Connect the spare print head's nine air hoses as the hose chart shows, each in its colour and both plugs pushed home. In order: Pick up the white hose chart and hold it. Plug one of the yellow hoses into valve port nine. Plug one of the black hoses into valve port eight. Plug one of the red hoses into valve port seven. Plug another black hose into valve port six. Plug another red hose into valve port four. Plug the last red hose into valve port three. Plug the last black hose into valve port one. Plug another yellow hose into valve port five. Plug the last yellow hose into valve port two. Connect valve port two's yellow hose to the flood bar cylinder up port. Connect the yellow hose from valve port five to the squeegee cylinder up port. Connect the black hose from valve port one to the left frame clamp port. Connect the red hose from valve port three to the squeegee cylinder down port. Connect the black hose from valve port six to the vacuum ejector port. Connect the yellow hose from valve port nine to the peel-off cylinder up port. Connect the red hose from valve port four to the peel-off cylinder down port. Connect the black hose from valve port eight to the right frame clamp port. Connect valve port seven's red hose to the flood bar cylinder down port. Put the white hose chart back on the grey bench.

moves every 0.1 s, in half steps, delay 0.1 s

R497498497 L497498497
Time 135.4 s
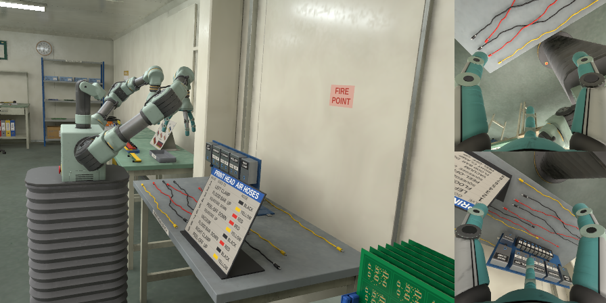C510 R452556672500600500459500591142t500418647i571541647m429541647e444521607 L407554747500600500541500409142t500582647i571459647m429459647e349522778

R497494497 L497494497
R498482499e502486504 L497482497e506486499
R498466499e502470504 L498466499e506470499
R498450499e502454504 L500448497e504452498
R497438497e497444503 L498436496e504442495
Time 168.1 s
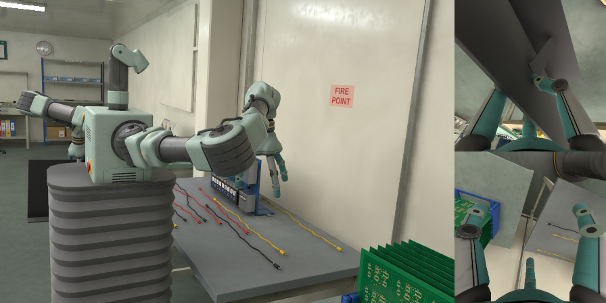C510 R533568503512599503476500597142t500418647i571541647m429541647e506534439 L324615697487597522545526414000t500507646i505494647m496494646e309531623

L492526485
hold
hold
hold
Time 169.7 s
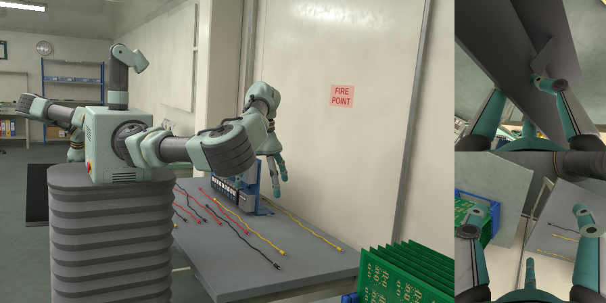C510 R533568503512599503476500597142t500418647i571541647m429541647e505534439 L323620695487597522545526414000t500507646i505494647m496494646e308534623

B501515500
L498494504 B501519499
B501523499
B501528500
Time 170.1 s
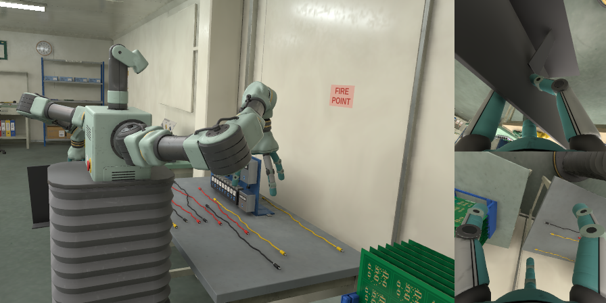C510 R530568510512599503476500597142t500418647i571541647m429541647e502534446 L321620703488597522545526414000t500507646i505494647m496494646e305534630

B501533500
B502536499
B502540499
B502544499
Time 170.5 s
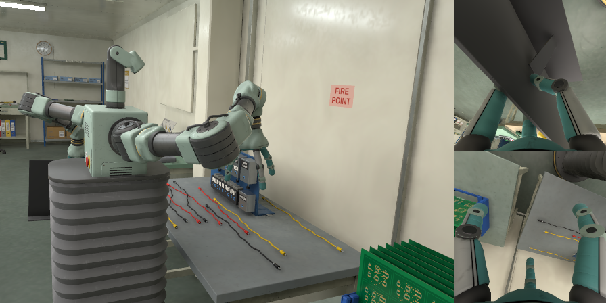C510 R525568522512599503476500597142t500418647i571541647m429541647e498534457 L315620715488597522545526414000t500507646i505494647m496494646e301534640

B502547499
B502550499
B502554499
B503557499
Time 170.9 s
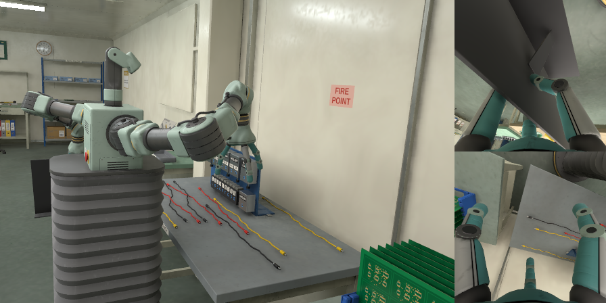C510 R517568542512599503476500597142t500418647i571541647m429541647e490534475 L308620735488597522544526414000t500507646i505494647m496494646e293534659

B503559499
B503561499
B503563499
B503565499
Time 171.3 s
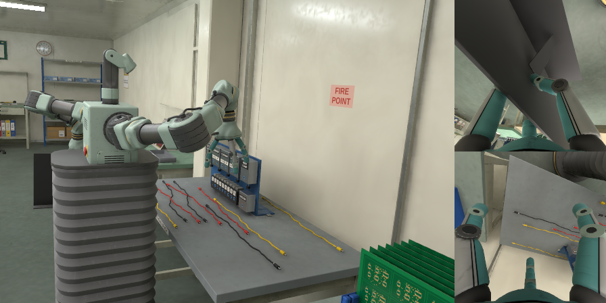C510 R506568565512599503477500597142t500418647i571541647m429541647e479534498 L298620759488597522544525414000t500507646i505494647m496494646e283534683

B503566499
B503567499
B503568499
B503568499
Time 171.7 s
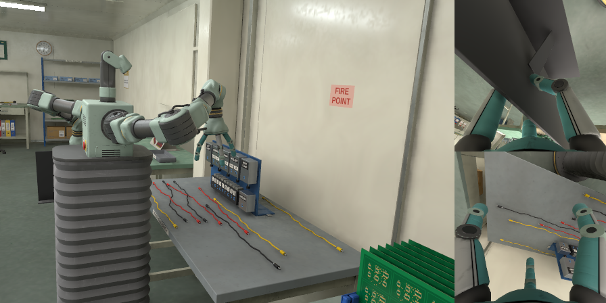C510 R495568592512599503477500597142t500418647i571541647m429541647e468534524 L287620786488597522544525414000t500507646i505494647m496494646e272534710

B504568499
B504568499
B503567499
B503566499
